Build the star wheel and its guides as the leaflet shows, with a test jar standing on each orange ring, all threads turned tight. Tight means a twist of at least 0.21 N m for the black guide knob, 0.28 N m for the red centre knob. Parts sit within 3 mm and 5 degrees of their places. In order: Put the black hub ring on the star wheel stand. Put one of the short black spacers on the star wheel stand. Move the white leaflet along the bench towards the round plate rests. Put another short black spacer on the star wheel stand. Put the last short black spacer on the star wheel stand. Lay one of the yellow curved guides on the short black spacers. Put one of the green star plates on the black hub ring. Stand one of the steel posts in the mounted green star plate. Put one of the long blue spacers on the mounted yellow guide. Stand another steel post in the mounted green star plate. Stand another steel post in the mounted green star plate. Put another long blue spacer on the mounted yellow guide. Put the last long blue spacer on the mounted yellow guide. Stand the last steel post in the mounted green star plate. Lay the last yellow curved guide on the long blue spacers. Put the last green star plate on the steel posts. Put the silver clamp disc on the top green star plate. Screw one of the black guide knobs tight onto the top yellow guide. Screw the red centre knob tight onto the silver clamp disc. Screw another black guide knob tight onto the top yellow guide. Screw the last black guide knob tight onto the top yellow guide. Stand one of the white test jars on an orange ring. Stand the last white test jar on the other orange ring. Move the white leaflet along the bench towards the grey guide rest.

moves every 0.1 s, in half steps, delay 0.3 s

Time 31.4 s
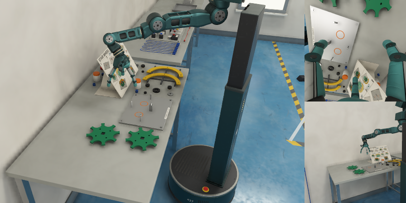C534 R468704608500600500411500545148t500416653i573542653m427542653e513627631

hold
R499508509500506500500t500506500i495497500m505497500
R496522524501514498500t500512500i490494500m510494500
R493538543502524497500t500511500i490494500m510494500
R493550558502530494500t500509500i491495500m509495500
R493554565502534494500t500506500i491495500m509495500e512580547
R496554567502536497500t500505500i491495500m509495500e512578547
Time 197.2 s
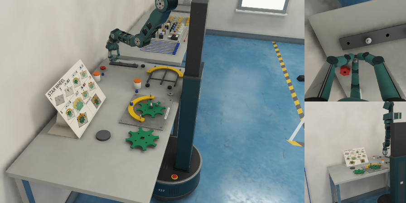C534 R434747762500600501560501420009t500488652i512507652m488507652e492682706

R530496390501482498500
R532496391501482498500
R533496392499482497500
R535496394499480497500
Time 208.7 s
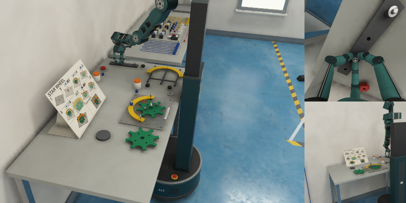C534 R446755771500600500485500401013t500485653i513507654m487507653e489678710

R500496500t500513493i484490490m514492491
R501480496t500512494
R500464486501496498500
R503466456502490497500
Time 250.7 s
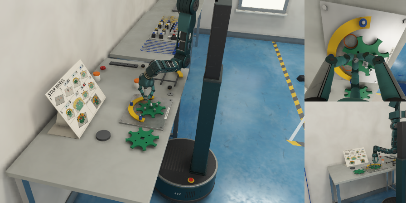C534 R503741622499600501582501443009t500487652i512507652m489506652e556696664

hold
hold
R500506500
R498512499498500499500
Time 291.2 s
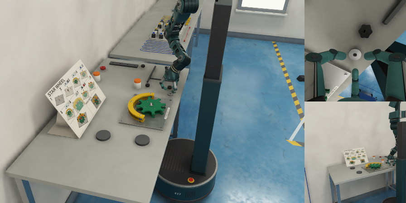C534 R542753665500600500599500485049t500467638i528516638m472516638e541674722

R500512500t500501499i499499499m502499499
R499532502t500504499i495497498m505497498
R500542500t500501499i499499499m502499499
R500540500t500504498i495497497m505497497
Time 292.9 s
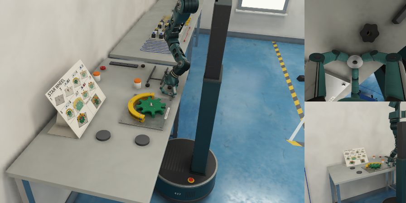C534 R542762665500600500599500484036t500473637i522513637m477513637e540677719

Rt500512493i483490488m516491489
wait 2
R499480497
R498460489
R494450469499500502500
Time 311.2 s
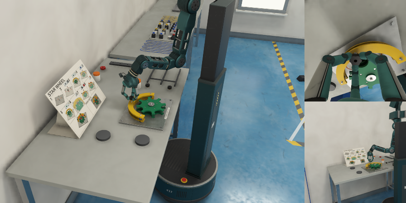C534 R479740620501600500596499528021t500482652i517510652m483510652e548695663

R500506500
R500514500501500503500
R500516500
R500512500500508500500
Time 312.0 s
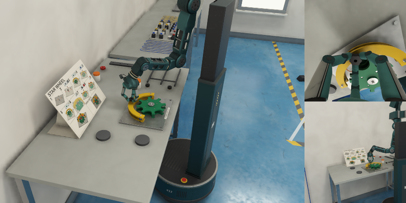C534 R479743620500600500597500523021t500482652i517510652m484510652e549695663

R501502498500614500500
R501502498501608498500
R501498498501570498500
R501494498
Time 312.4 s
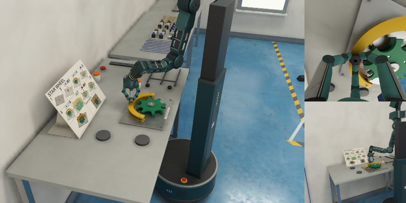C534 R479743620500600500587500450021t500482652i517510652m484509652e544694657

R501494498500506500500
hold
hold
R502494497500490500500t500513494i485490492m515490491
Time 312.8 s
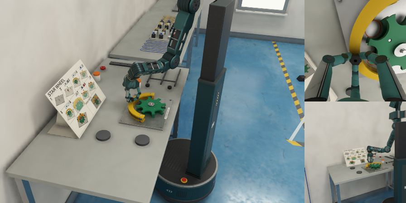C534 R479743620500600500560500420021t500482652i517510652m484509652e538691651

R503494495500482500500t500504499i495497498m505497498
R506492494500478500500t500499500i501500500m499500500
R507492493500480500500
R508494491500486500500t500500499i502501500m499501500
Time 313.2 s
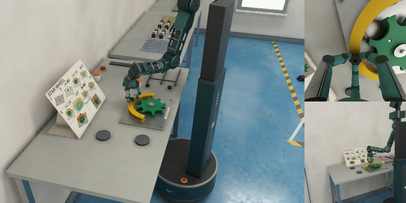C534 R479743620500600500563500422022t500481652i517510652m483510652e538691651

R508496491t500500499i503501500m498501500
Rt500498498i505503500m495503500
Rt500496498i506504500m493504500
hold
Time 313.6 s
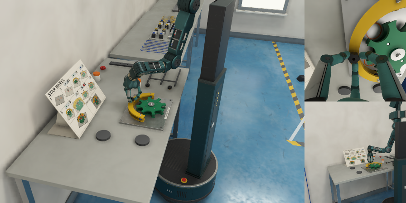C534 R480742619500600501571500430028t500475654i518511652m482510652e540692652

Rt500497498i504502500m496502500
R504500501
R521500504t500500499
R540500505t500501501
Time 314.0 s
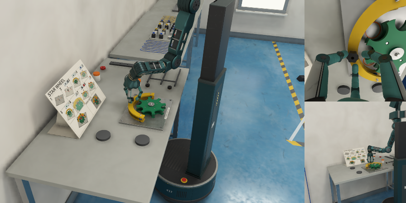C534 R480742618500600500571500430041t500470652i524514652m476514652e540692652

R546500492t500503501
R542500473
R522500457t500507499
R496500449t500508499
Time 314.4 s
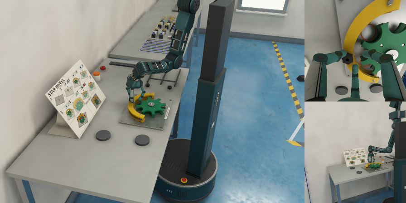C534 R485741619500600500571501430046t500465653i526515652m475515652e543693654

R468500457
R453502476
R453502505t500499500
R462500528t500497500
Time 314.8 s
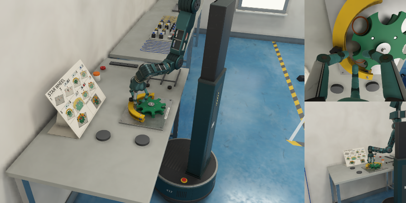C534 R489741611500600501571501430041t500473652i526515652m475515652e543692650

R486500543
R507498548t500496501
R530500542t500496501
R548502525
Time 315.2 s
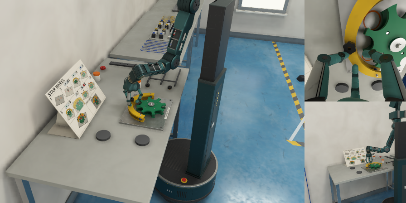C534 R480742613500600500571500430040t500474652i526515652m475515652e538690648

R552502498
R542500473t500504499
R520500456t500506499
R497500447t500507498
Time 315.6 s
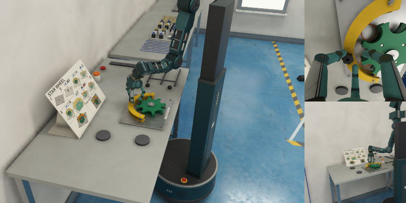C534 R485742619500600500571500430046t500465653i526515652m475515652e543693654

R469500453
R453502473t500501500
R452502504t500498501
R462500528t500498501
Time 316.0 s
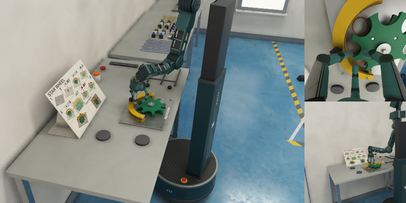C534 R489742612500600501571501429041t500473651i526515652m475515652e543692651

R486500546t500495501
R508498549t500496501
R531500540t500496501
R546502521
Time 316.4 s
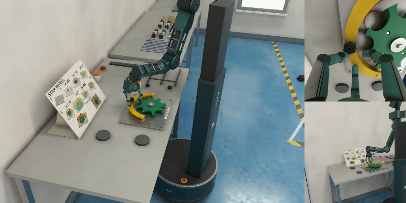C534 R480742613500600500571500430041t500473652i526515652m475515652e538690648

R549502495t500502500
R542500473
R522500457t500506499
R497500447t500507498
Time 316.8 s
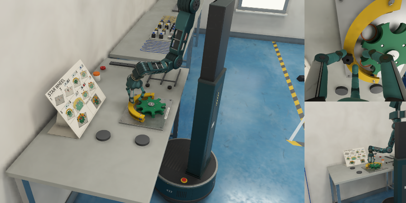C534 R485742619500600500571500430046t500465653i526515652m475515652e543693654

R469498453t500506498
R451500472
R451502501
R461502527t500496501
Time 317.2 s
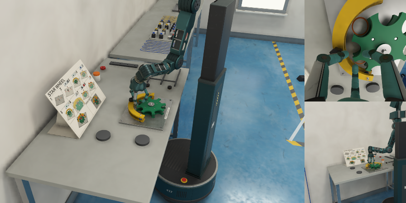C534 R489742612500600501571501429041t500473652i526515652m475515652e543692651

R486500543t500497501
R508500549
R533500541t500496501
R549502523
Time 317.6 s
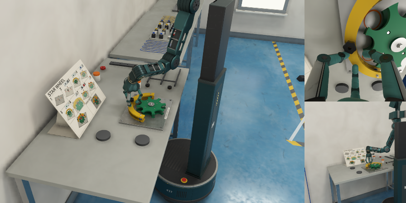C534 R479742612500600500571500430040t500474651i526515652m475515652e538690647

R550500497t500502500
R541500472
R520500456t500506499
R497500447
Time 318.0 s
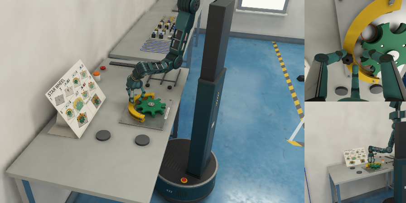C534 R485742619500600500571500430046t500466653i526515652m475515652e543693654

R469500453t500506498
R452502471t500501500
R451502501t500498501
R461500527
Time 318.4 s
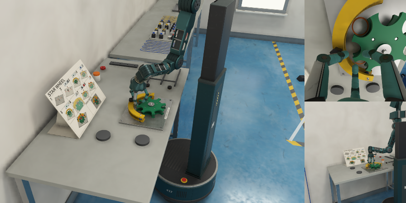C534 R489742612500600501571501429041t500473652i526515652m475515652e543692651

R486500543t500497501
R505498547t500496501
R513500535t500496501
Rt500499500
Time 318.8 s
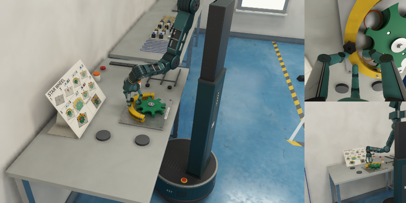C534 R480743613500600500571500430040t500474652i526515652m475515652e538690648

hold
Rt500501499
R504500501t500502499
R522500507t500503499
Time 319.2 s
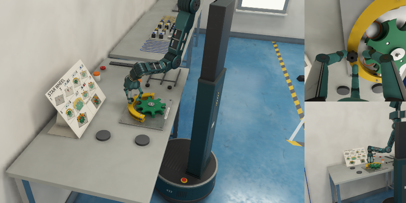C534 R481743618500600500571500430044t500468653i526515652m475515652e540692652

R540500508
R548500493t500505499
R542500473
R520500456t500507498
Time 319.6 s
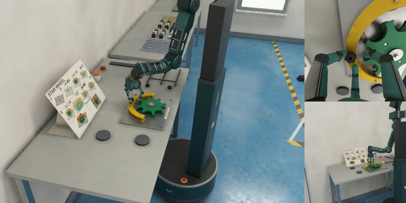C534 R483743619500600501571500430045t500467653i526515652m475515652e541692653

R494500448
R468500457t500504499
R455500477
R455500506t500498501
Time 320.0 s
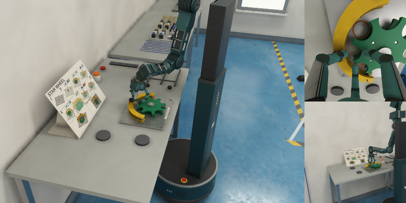C534 R490743614500600501571501430042t500472652i526515652m475515652e544693653

R462500528t500496501
R477504552t500494502
R492506559500492500500
R501506546500456500500t500495501
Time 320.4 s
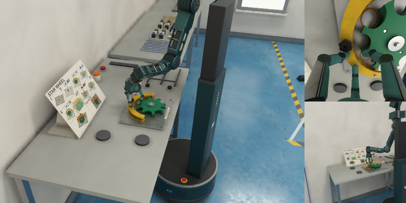C534 R481743611500600501571500430040t500474651i526515652m475515652e538690647

R502502518500416500500
R501500503500394500500t500501500
R501500498499390502500
R500500500499390502500
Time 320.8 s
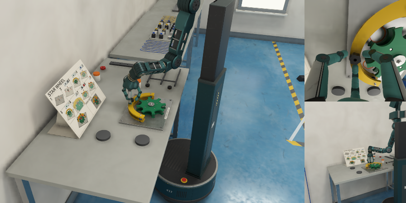C534 R479744620501600500584499446043t500469653i526515652m475515652e541693654

R499498502499396502500
R497498501499432502500
hold
hold
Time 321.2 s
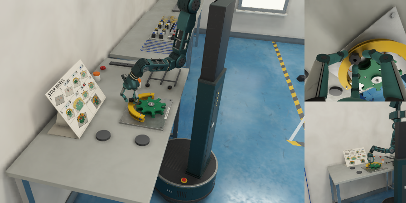C534 R479744620500600500598500522042t500470653i526515652m475515652e548695662

R500500500
Rt500503500i498499500m502499500
Rt500505500i496498500m504498500
R502500501500502500500t500505500
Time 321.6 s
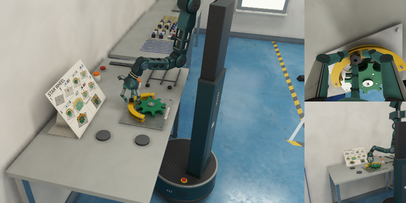C534 R479744620500600500591500542042t500470653i526515652m475515652e549696664

R500500500500504500500t500505500i496498500m504498500
R500500500t500505500i496498500m504498500
R500500500500502500500t500505500i496498500m504498500
R500500500500510500500t500503500i496498500m504498500
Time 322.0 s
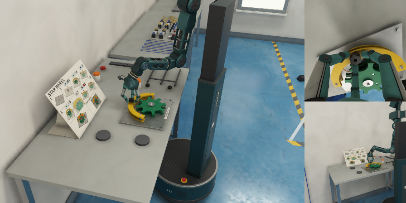C534 R479744620500600500591500541034t500475653i523513652m478513652e549696664

R502500501500544500500t500500499i501500500m504498500
R502500501501582498500t500502499i499500500m501500500
R500500500500602500500t500509496i491495496m508495496
R498500499502600501500t500516493i483490491m516491491
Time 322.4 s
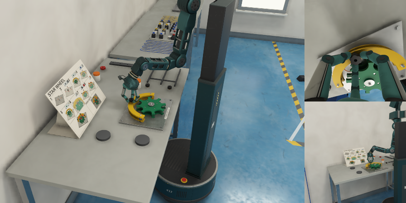C534 R479744620500600500594500534027t500479653i519511653m481511653e549696664

R500500500502564501500t500520490i478488487m521487486
R500498500500526500500t500517493i483490491m518490490
R500498500t500514494i485491492m515491492
Rt500513494i487492493m513492493
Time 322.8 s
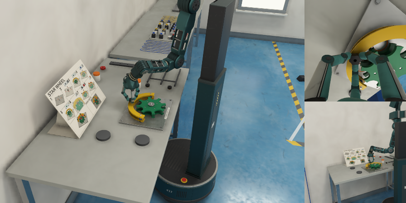C534 R479744620500600500595500468022t500480652i517510651m484509652e545694659

hold
Rm514492492
R500498500500524500500
R500500500500568500500
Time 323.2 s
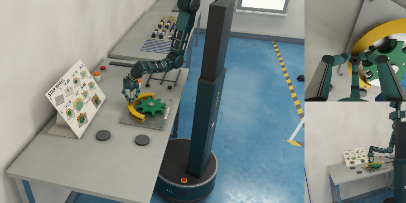C534 R479744620500600500593500463022t500481652i517510651m484509652e544694657

R500500500500600500500
R500500500500612500500
R500498500500590500500t500515493i485490491m516490491
R500498500501546498500t500517492i482489490m518489489
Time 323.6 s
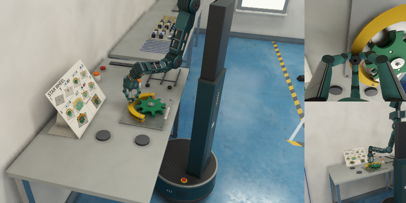C534 R479744620500600500577500436022t500481652i517510651m484509652e542693655

Rt500515493i484490491m516490491
R500498500500500500500t500513494i487491493m513491493
Ri487491493m513491492
Rt500507498i493496497m507495497
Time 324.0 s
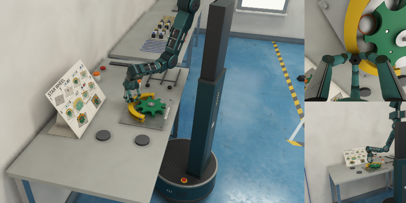C534 R479744620500600500536500407022t500481652i517510651m484509651e534689648

R500498500500498500500t500501500i499500500m501500500
Rt500499500i501500500m499500500
R500500500500496500500t500499499i501501499m499501499
R500500500500472500500t500498499i501501499m498501499
R502500501500432500500t500498500i502501500m498501500
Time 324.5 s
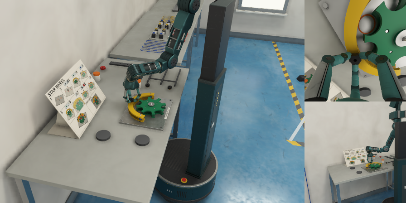C534 R479744620500600500537500407023t500480653i518510652m483510652e534689648

R502500501500402500500t500493500i505503501m495503501
R502500501500392500500t500494500i505503501m495503501
R502500501500390500500t500496500
R502500501500390500500
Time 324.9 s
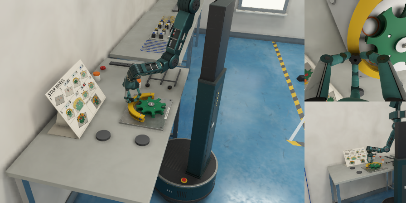C534 R479744620500600500557500418028t500477652i520511651m481511651e537691650

R500500500500390500500
R499500502497390501500
R499500502499412502500
R497498501499456502500m499500500
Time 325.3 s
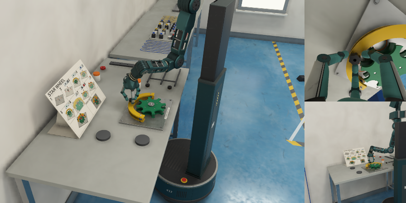C534 R479744620501600501599500483039t500472652i524514652m476514652e546695659

R500500500499488502500
hold
hold
Rt500505500i496498500m504498500
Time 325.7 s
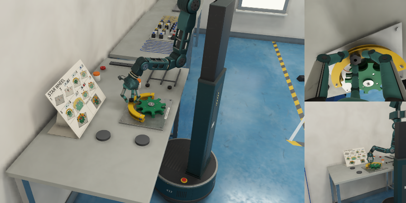C534 R479744620500600500591500541039t500472652i524514652m476514652e549696664

R499500502501502498500
R499500502501504498500t500505500i496498500m504498500
Rt500505500i496498500m504497500
R500500500500502500500t500505500i496498500m504497500
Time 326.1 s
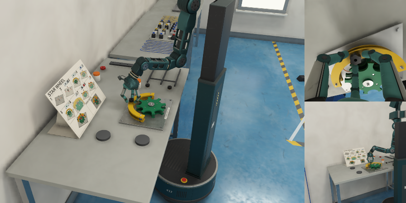C534 R479744620499600500591501541038t500473652i524514652m476514652e550696664

R500500500500510500500t500500499i499500500m505497500
R502500501500544500500t500506497i492495496m508495496
R503500499500582500500t500514494i483490491m516491491
R500500500500602500500t500518492i480488489m520489488
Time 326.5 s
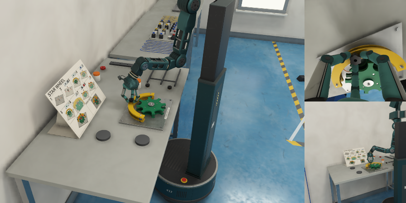C534 R479744620500600500592500540028t500478653i520512653m480511653e549696664

R498500499500600500500t500515493i485491492m516491491
R498498499502566501500t500516492i484490490m518490489
Rt500517492i482489490m519489489
R500498500500504500500i481489489m519488488
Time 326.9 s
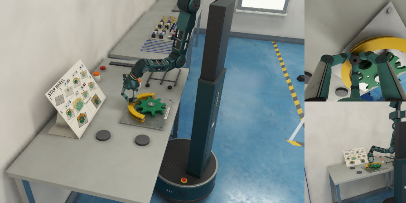C534 R479744620500600500600500492023t500480652i517510651m483510652e547695661

Rm519488488
R500498500500508500500i482489489m519488488
R500498500500546500500i482489489m519488488
R500498500498586499500
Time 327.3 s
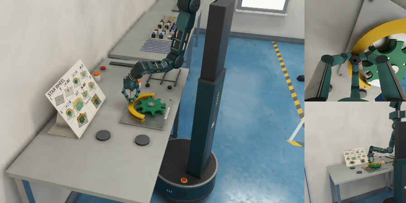C534 R479744620500600501593500463022t500480652i517510651m484510651e544694657

R500498500500608500500
R500498500500606500500
R500498500502568501500
R500498500500528500500t500517491i482488489m519488488
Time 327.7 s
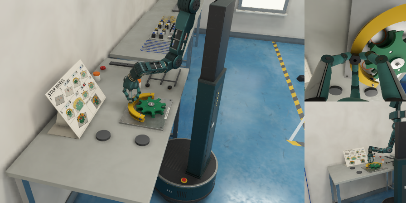C534 R479744620500600500577500437022t500480652i516509651m484510651e541692654

Ri482488489m518488488
Ri482488489m518488488
Ri482488489m518487488
Ri482488489m518487488
